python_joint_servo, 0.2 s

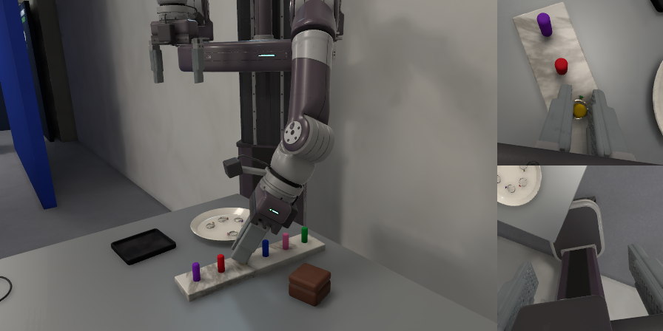R joints -20 5 34 114 0 28 20, 339 -87 314, 0 0 -100, 0 -100 0, 94. L joints 8 92 7 46 50 40 62, 588 150 39, 16 -47 -87, -94 -34 0, 19. Torso joints 928. Camera 1125 357 366, -90 -32 -29, -33 94 -3
right.servo_j([-0.350, 0.079, 0.594, 1.985, -0.001, 0.484, 0.351])
right.gripper.move(0.094)
left.servo_j([0.133, 1.605, 0.130, 0.795, 0.868, 0.694, 1.076])
left.gripper.move(0.019)
torso.move(0.928)

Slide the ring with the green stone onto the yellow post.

left.servo_j([0.133, 1.625, 0.124, 0.778, 0.866, 0.695, 1.078])
left.gripper.move(0.011)
